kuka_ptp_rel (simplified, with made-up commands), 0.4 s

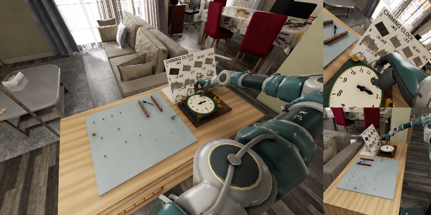R joints 78 113 -104 88 112 -21 -20, 324 -671 127, 14 -4 -99, 93 -34 14, 30, tips 15 24 124, 23 70 126, 6 70 125, -10 40 66, -21 39 59. Torso joints 649. Base. Head -49 47. Camera 102 -66 640, 45 -51 -73, -75 -66 0

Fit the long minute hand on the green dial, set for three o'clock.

PTP_REL {A1 -11.40, A2 -4.48, A3 10.54, A4 7.05, A5 -40.53, A6 -2.35, A7 53.02}
GRIP(31.1)
